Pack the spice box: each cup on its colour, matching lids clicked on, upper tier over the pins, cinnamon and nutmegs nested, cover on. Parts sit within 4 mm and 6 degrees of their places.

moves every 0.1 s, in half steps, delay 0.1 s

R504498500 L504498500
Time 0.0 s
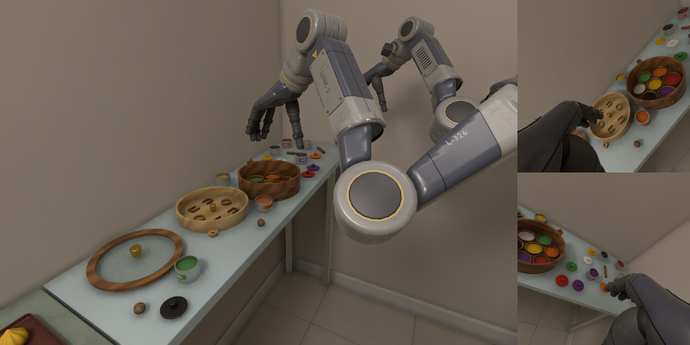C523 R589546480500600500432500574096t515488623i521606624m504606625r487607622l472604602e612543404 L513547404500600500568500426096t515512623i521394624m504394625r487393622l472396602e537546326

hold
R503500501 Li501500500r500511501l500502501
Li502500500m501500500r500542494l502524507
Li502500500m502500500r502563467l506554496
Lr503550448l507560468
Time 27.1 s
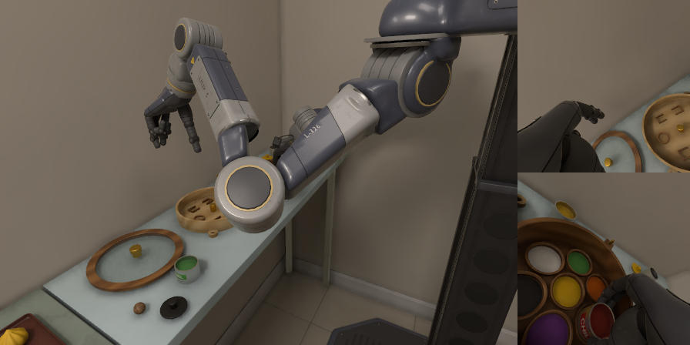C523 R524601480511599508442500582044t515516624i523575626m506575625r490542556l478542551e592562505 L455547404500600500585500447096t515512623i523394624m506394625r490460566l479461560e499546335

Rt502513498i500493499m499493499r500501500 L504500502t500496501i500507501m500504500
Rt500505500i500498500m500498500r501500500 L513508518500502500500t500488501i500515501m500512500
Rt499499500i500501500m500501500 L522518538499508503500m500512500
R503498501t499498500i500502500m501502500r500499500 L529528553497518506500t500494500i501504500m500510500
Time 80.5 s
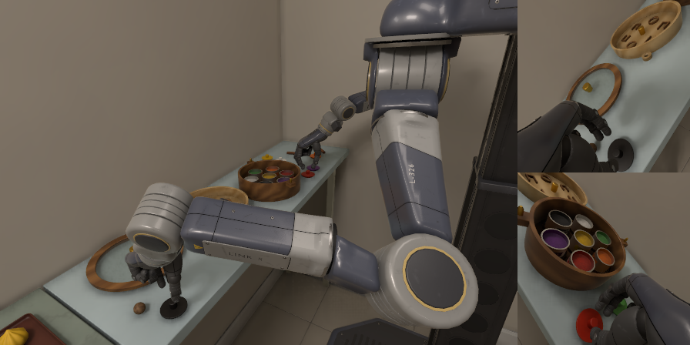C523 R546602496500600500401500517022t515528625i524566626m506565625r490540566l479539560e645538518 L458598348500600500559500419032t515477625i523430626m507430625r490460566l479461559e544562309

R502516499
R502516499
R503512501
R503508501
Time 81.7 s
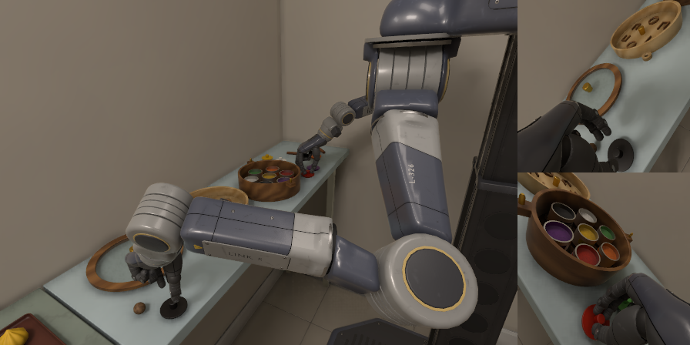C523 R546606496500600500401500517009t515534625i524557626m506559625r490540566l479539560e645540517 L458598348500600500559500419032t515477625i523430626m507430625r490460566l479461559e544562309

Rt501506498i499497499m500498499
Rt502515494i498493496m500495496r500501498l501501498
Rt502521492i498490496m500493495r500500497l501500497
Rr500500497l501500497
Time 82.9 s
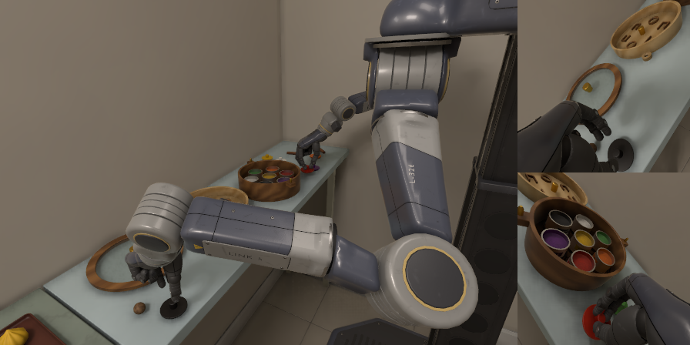C523 R545600496500600500402500518005t514537624i524556626m506558625r490541558l479540553e645538518 L458598348500600500559500419032t515477625i523430626m507430625r490460566l479461559e544562309

R466422474500520500500r499501499l500501499e434494527
R451434464500520500500e404506526
R439458455500522500500e379518519
R432484451500522500500r500502499l500501499e368522508
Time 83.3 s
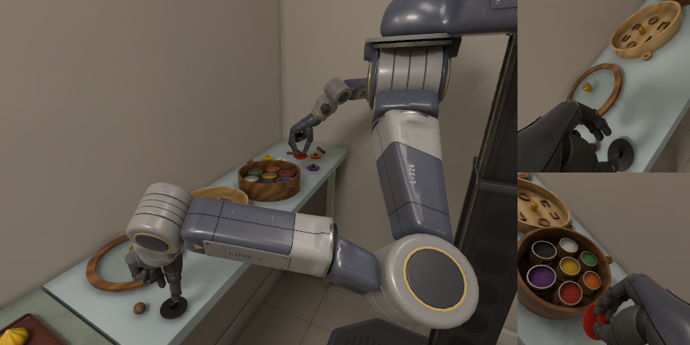C523 R537584489500600500405500532005t514537624i523556626m506558625r490542556l478541551e632537523 L458598348500600500559500419032t515477625i523430626m507430625r490460566l479461559e544562309

R443516457500520500500e389528493
R458540467500518500500
R478548483500512500500
R493542492
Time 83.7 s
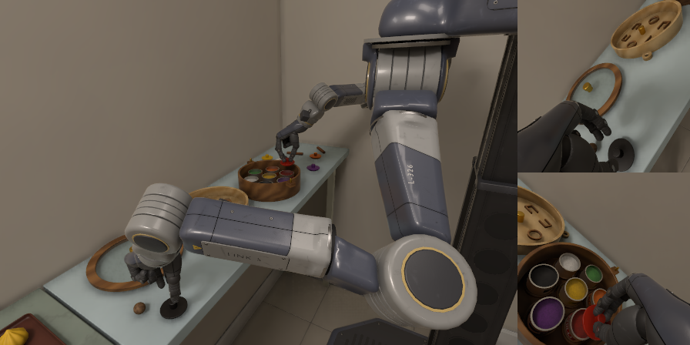C523 R525589481500600500411500545005t514537624i523556626m506558625r490543556l478542550e609543522 L457598348500600500559500419032t515477625i523430626m507430625r490460566l479461559e544562309

R502524499
hold
R503500501
hold
R502500499
R503504498
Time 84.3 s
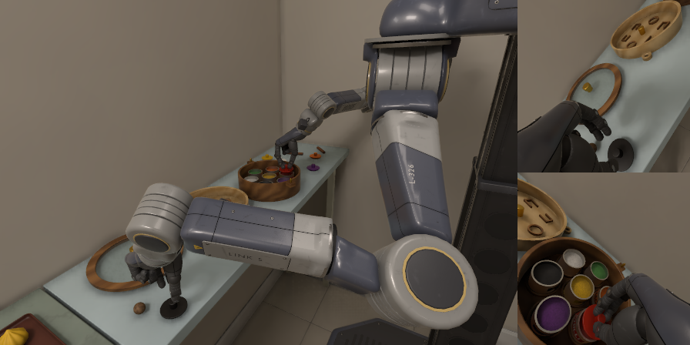C523 R524593481500600500411500546005t514537624i523556626m506558625r490543556l478542550e608547520 L458598348500600500559500419032t515477625i523430626m507430625r490460566l479461559e544562309

R503508498502500499500
R503510498
R503510498
R503510501
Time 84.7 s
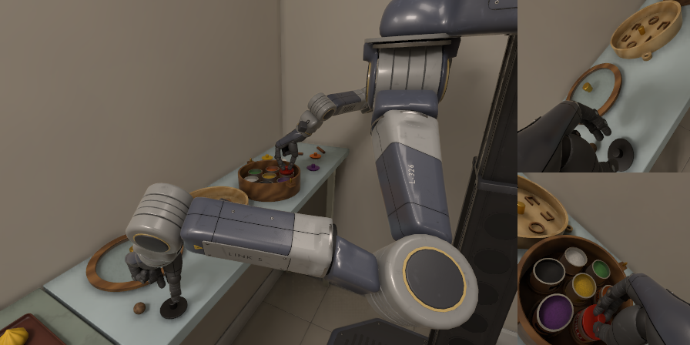C523 R524595480501600501411500546005t514537624i523556626m506558625r490543556l478542550e607547520 L458598348500600500559500419032t515477625i523430626m507430625r490460566l479461559e544562309

R503510501
R503510501
R503514501e500500500
R503520501
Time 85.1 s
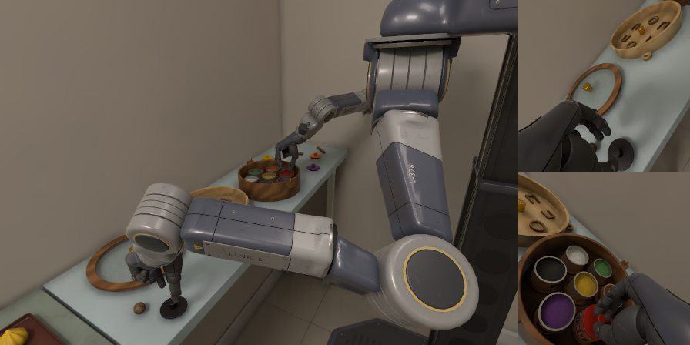C523 R524596480500600501411500546005t514537624i523556625m506557625r490543556l478542550e608548519 L458598348500600500559500419032t515477625i523430626m507430625r490460566l479461559e544562309

R503524501
R503528501
R504532502
R504536502
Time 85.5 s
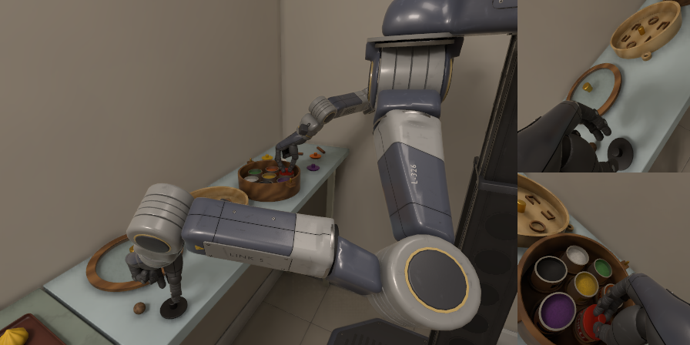C523 R524597480499600501411499546005t514537624i523556625m506558625r490543556l478542550e608548520 L458598348500600500559500419032t515477625i523430626m507430625r490460566l479461559e544562309

R499502503500500500500
R501502502499500498500
L499498503
hold
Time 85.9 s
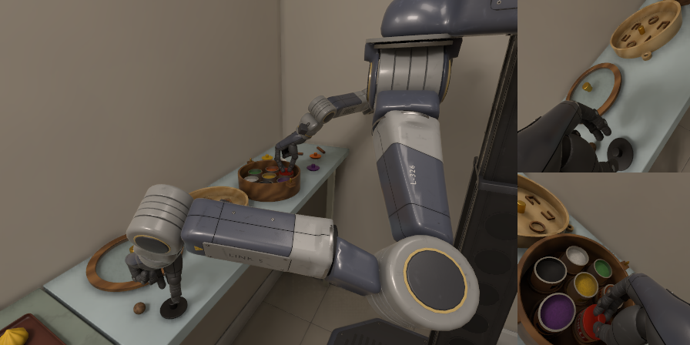C523 R524597480500600500411499546005t514537624i523556625m506558625r490543556l478542550e608548520 L458598348500600500559500419032t515477625i523430626m507430625r490460566l479461559e544562309

hold
R503502501
R504502500t503517494i499491497m500492497
Rt501507498i500497499m500497499
R504500500t500499500i500501500m500501500
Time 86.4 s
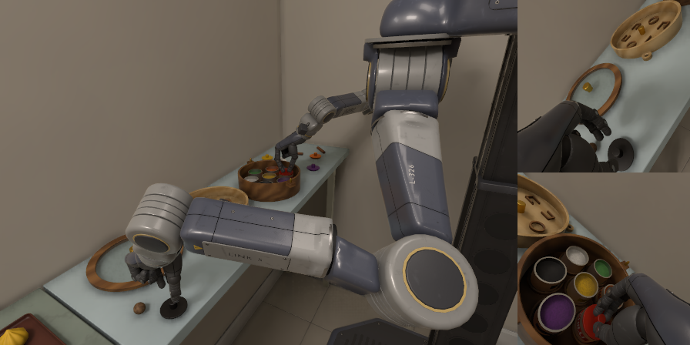C523 R524597480500600500411500546005t514537624i524556625m506558625r490543556l478542550e608548519 L457598348500600500559500419032t515477625i523430626m507430625r490460566l479461559e544562309

R504500500501500497500t500498500i499502500m500502500
Rt500497500i499503500m500503500
Rt500496500i499504500m500504500
R503498501t500489500i500513500m500512500r500499502l500499501
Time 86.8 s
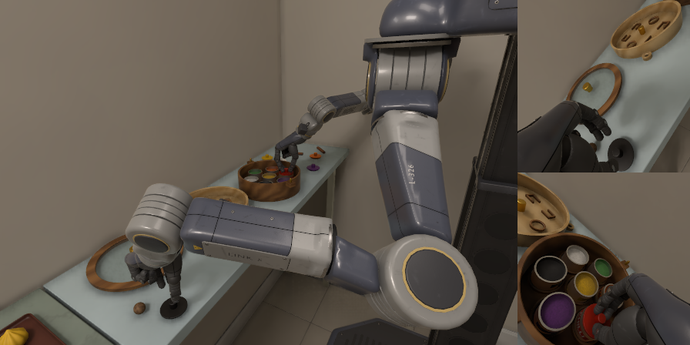C523 R524597480501600501411500546011t514534624i523559625m506561625r490543556l478542550e608548520 L457598348500600500559500419032t515477625i523430626m507430625r490460566l479461559e544562309

R504482507t501489500i500515499m500512499r500498506l501498505
R506462515i500511499m501506500r500498504l500498504
R512458540501490502500t501497500i500502500r500497504l501499506e537462520
R517464564499478503500r500498504
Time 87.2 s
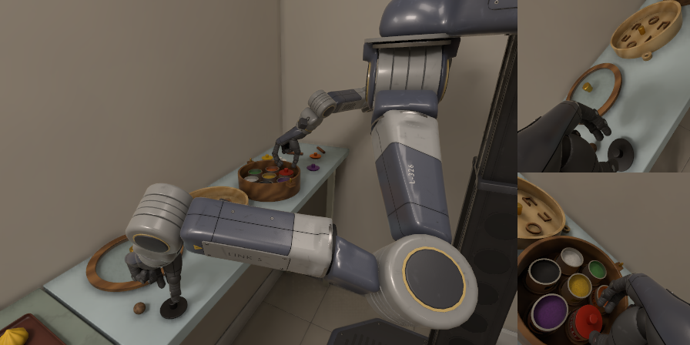C523 R525592482501600501411500545034t515523624i523573625m506572625r490541560l478540555e608546520 L457598348500600500559500419032t515477625i523430626m507430625r490460566l479461559e544562309

R522478585498470501500i500497501m500499500l501500504
R523496591500468500500l500500502
R521518587500468500500r500500502
R517536576498470501500r500501501e553472499
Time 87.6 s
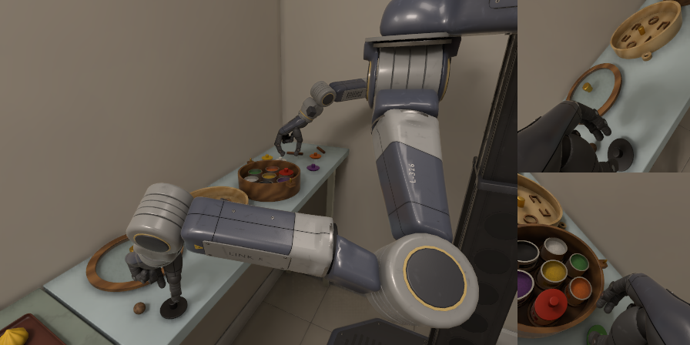C523 R529588498500600500404500527033t515523624i523571626m506571625r490539564l479539559e626536524 L458598348500600500559500419032t515477625i523430626m507430625r490460566l479461559e544562309

R511542551499478503500r500501501e529488497
R507540524501490502500r500501501
R504526507
R503510501500498500500
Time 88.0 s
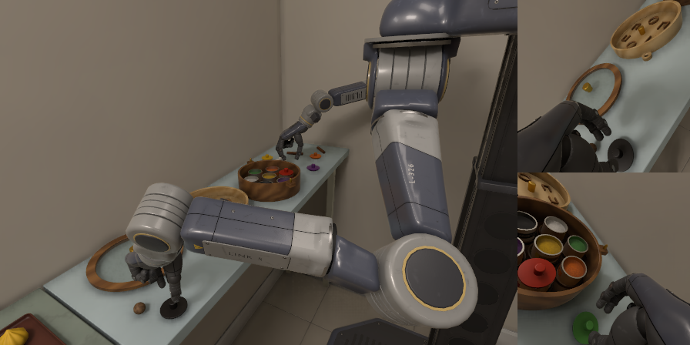C523 R531597510500600500401500512033t515523624i523570626m506571625r490540565l478539559e633534524 L458598348500600500559500419032t515477625i523430626m507430625r490460566l479461559e544562309

hold
hold
R502512499t500503500i500495500m500497500
R502528499t500504500i500494500m500495500
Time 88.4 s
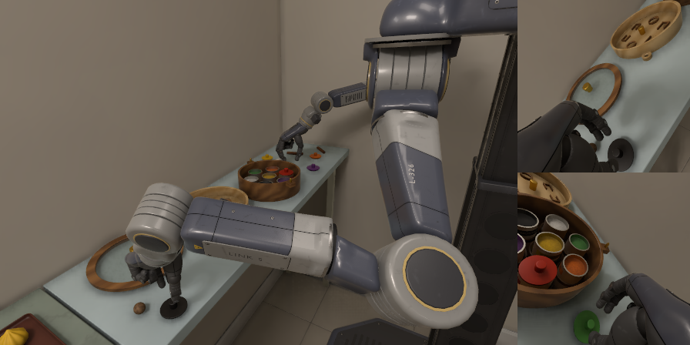C523 R531598510500600500401500511032t515523624i523570626m506570625r490540566l478539559e633534523 L458598348500600500559500419032t515477625i523430626m507430625r490460566l479461559e544562309

R503534501t500504500i500494500m500495500
R503530501t500504500i500494500m500495500
R502520499t500504500i500494500m500495500
R502510499t500504500i500493499m500495500
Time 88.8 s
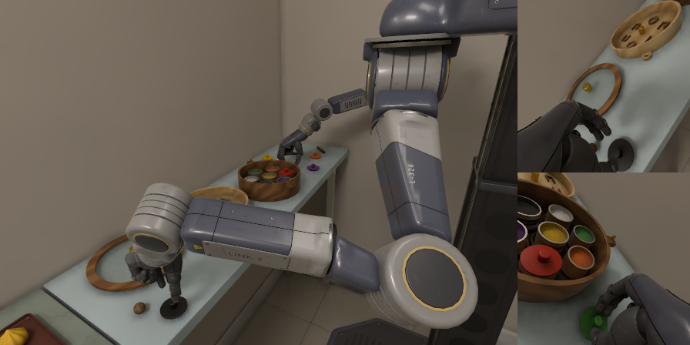C523 R531605510500600500401500511020t515528624i523562626m506564625r490540566l478539559e633538522 L458598348500600500559500419032t515477625i523430626m507430625r490460566l479461559e544562309

Rt500504500i500493499m500495500
Rt500504500i500494500m500495500
Rt499504500i500496500m500495500
Rt500499500i500501500m500495500
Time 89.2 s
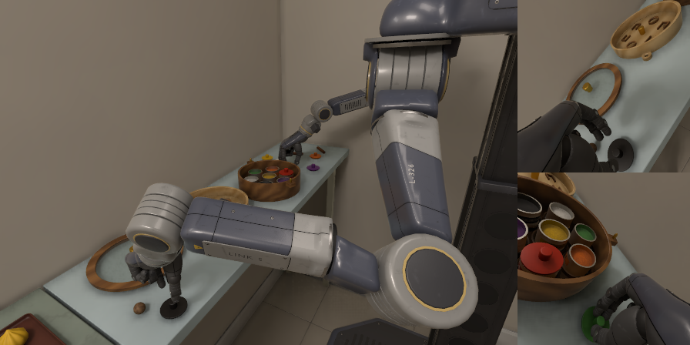C523 R531606510500600500401500511010t515532624i524555626m506558626r490540566l478539559e633539522 L458598348500600500559500419032t515477625i523430626m507430625r490460566l479461559e544562309

Rt500502499i500498499m500499499
Rt501510497i499494498m500496498r500500499l501500499
Rt501518495i498491497m499494497r500500497l501500497
Rm499494497
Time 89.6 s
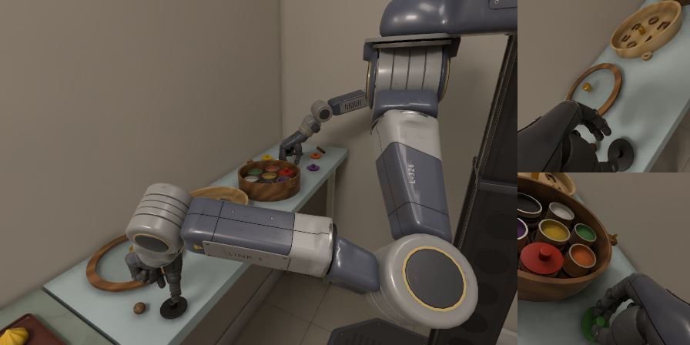C523 R531606510500600500401500511007t515532624i524553625m507556625r490540565l479540559e633539522 L458598348500600500559500419032t515477625i523430626m507430625r490460566l479461559e544562309

Rm499493496r500500497
R502500499t502515495i498492497m500492496r500500497l500500498
Rl500500498
R502496499t502516495r500500497l500501498
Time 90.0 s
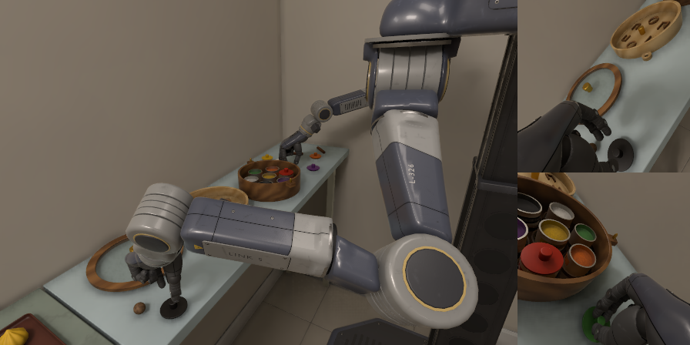C523 R531606510500600500401500511006t515534624i523553625m506556625r490540561l479540555e633539522 L458598348500600500559500419032t515477625i523430626m507430625r490460566l479461559e544562309

R502476499i498491497r500500497l500501498
R498454497502498499500t501517494l500501498e495468512
R490436492500488500500r500501498l500501498
R482430485500476500500i498491496m499491496l500501498
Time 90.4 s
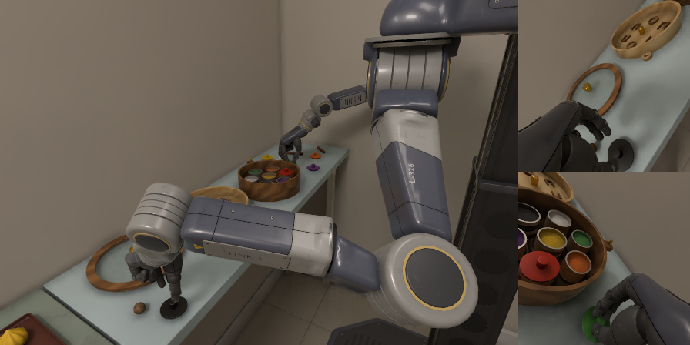C523 R530599509500600500400500509006t515534624i524553626m507556625r490540558l478541553e633536523 L458598348500600500559500419032t515477625i523430626m507430625r490460566l479461559e544562309

R472436479500468500500t502518494r500501499
R462448474500466500500r499501499
R454462469500466500500t502519493
R449476465500466500500
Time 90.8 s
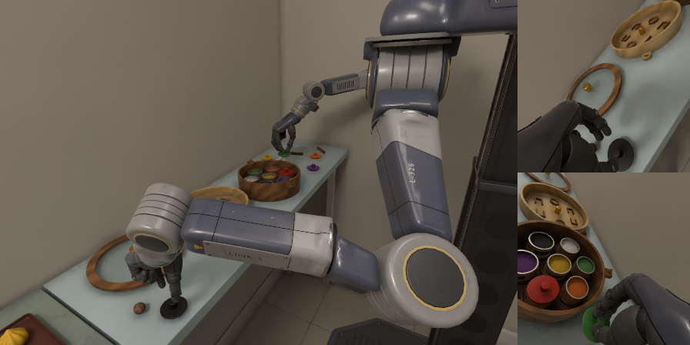C523 R524588506500600500401500489005t515534624i524552625m506556625r490541557l478542551e626526527 L458598348500600500559500419032t515477625i523430626m507430625r490460566l479461559e544562309

R446488462500466500500i497491496m499490495r500501499e429502502
R445498461499466503500t502519493i497490496e429508497
R445506461499466503500t502520493r500501499e426514492
R446512462500466500500
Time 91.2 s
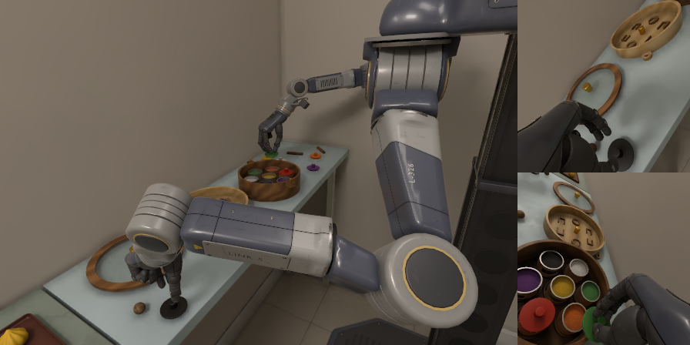C523 R511585496500600500408500461005t515534624i523553625m505556625r490542556l478542551e611526527 L457598348500600500559500419032t515477625i523430626m507430625r490460566l479461559e544562309

R446516462500466500500
R448524463501468502500
R461532472501478502500
R477536484500490500500
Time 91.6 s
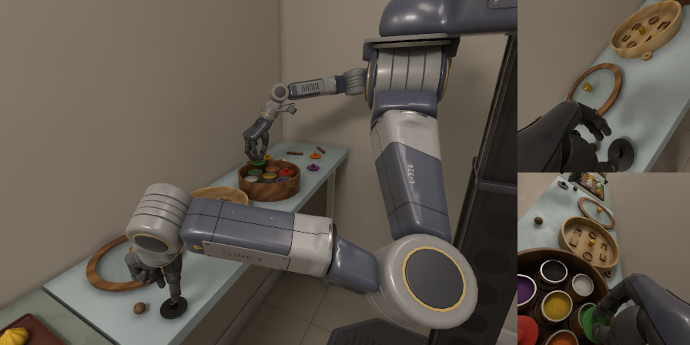C523 R499589488500600500420500440005t515535624i523553625m505556625r490543556l478542551e595531523 L457598348500600500559500419032t515477625i523430626m507430625r490460566l479461559e544562309

R492522493
hold
hold
R503500501
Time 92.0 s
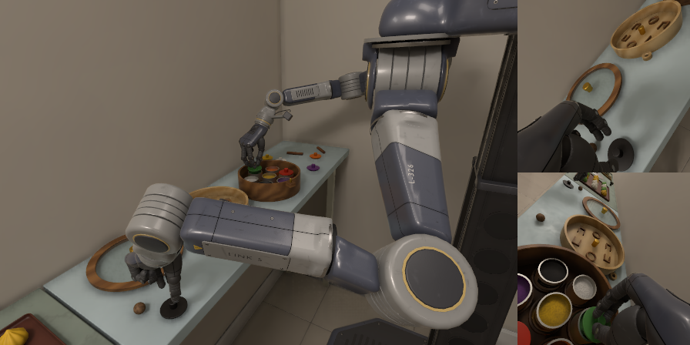C523 R496593487500600500422500438005t515534624i523553625m505556625r490543556l478542551e590535521 L458598348500600500559500419032t515477625i523430626m507430625r490460566l479461559e544562309

hold
R502500499
R502500496
R503502494
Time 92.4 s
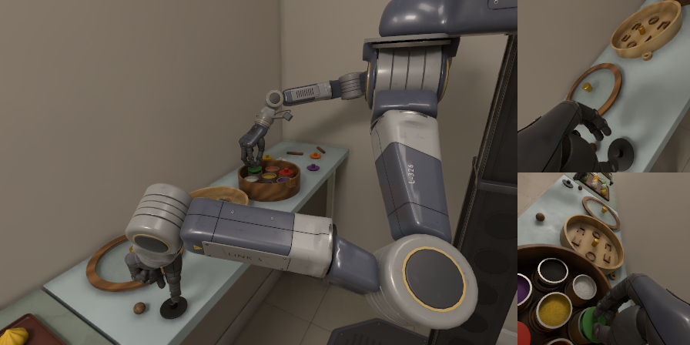C523 R496594487500600500422500438005t515535624i523553625m505556625r490543556l478542551e590535521 L457598348500600500559500419032t515477625i523430626m507430625r490460566l479461559e544562309

R502504496
R502504499
R503508501e497498499
R503510501
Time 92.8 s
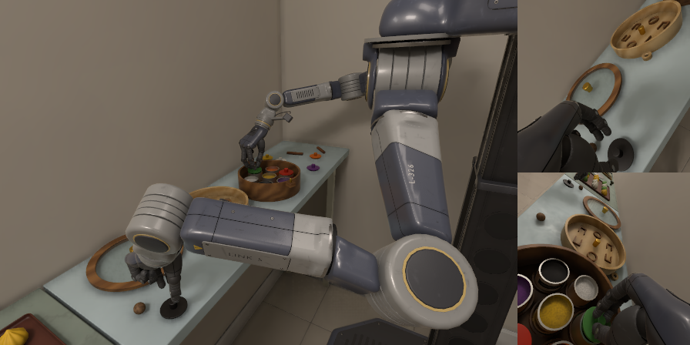C523 R496595486500600500422500438005t515535624i523553625m505556625r490543556l478542551e590535520 L457598348500600500559500419032t515477625i523430626m507430625r490460566l479461559e544562309

R503510501
R504510500
R503512501
R503516501
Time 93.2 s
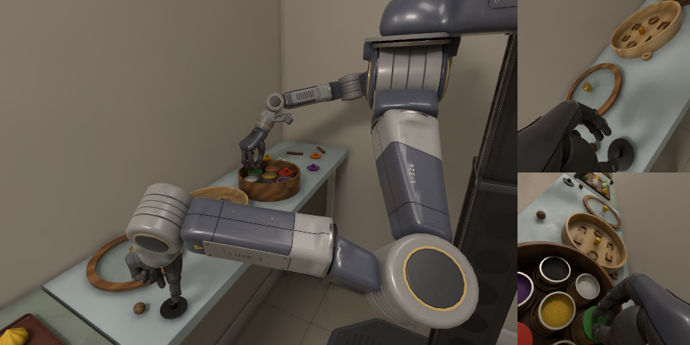C523 R496596486500600500421500438005t515534624i523552625m505556625r490543556l478542551e590535520 L458598348500600500559500419032t515477625i523430626m507430625r490460566l479461559e544562309

R503520501
R503526501
R503530501
R503534501
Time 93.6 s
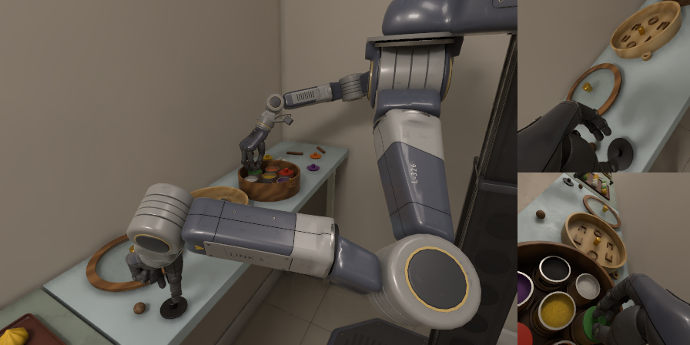C523 R496597486499600500421499438005t515534624i523552625m505556625r490543556l478542551e590536520 L458598348500600500559500419032t515477625i523430626m507430625r490460566l479461559e544562309

R503538501
R503542501
R498502504500500500500
hold
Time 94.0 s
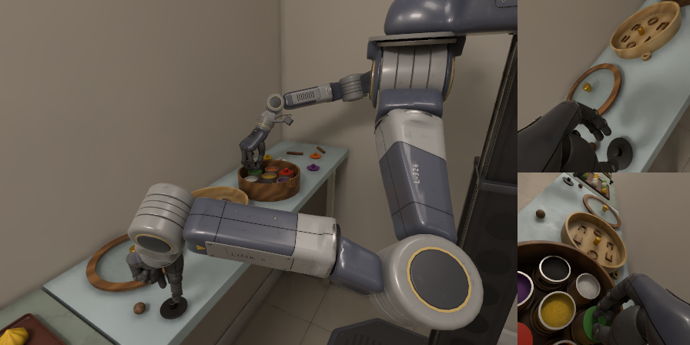C523 R496597486499600500421500438004t515534624i523552625m505556625r490543556l478542551e589536520 L458597348500600500559500419032t515477625i523430626m507430625r490460566l479461559e544562309

hold
hold
hold
R500504500
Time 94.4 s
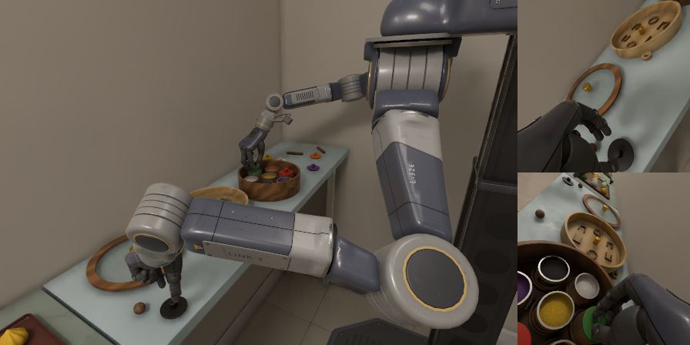C523 R496596486500600500421500438005t515534624i523552625m505555625r490543556l478542551e590536520 L458598348500600500559500419032t515477625i523430626m507430625r490460566l479461559e544562309

Rt501514495i499494497m500494497
Rt500503499i500499499m500499499
R500502500t500499500i500501500m500501500
Rt500498500i500503500m500503500
Rt500497500i500504500m500504500
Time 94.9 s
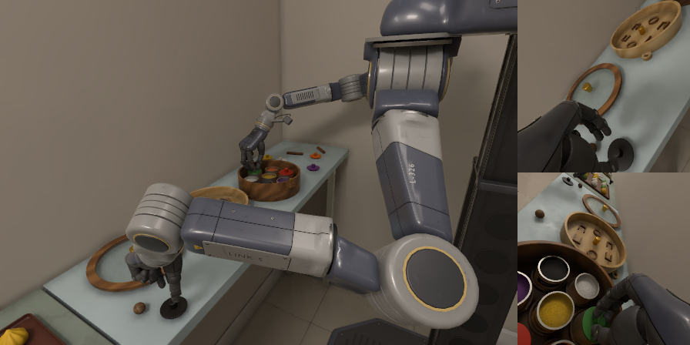C523 R496597486500600500421500438008t515532624i524553625m505556625r490543556l478542551e590537520 L458598348500600500559500419032t515477625i523430626m507430625r490460566l479461559e544562309

Rt500495500i500507500m500506500r500500501l500500501
R505494501t499488500i500516500m500512500r500500503l501498503
R517476506t499487500m501510501r500499503l501497504
R536460514500502500500t499493500r500498507l500499504e531480517
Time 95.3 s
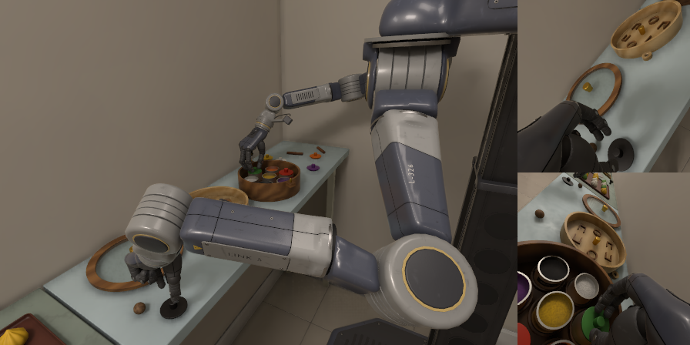C523 R496596486500600500421500438027t515523624i524565625m505566625r490542558l479540553e590536520 L457598348500600500559500419032t515477625i523430626m507430625r490460566l479461559e544562309

R564462527500508500500t500501500l500500502e563476525
R588472536498514501500t500504500m500501500r500500504l500500502e591484525
R599482542498518501500r500500502e606490519
R599490542500520500500t500502500r500500502l500500502e607492509
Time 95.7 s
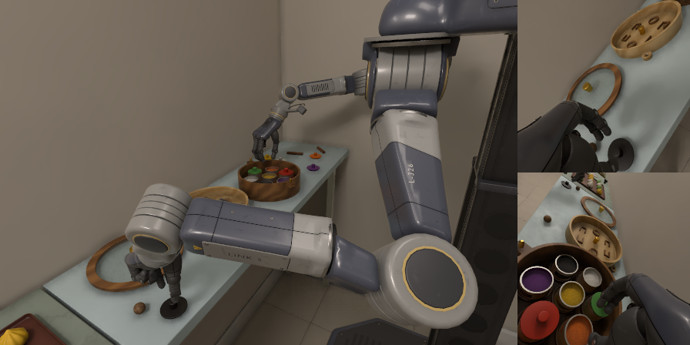C523 R511589493499600500417499444033t515522624i524571625m506570625r490541564l478539557e604532525 L458598348500600500559500419032t515477625i523430626m507430625r490460566l479461559e544562309

R599500542499520498500e608496499
R599504542499518498500l501500502e610500489
R598508540500518500500e608502479
R598514540500520500500e605504469
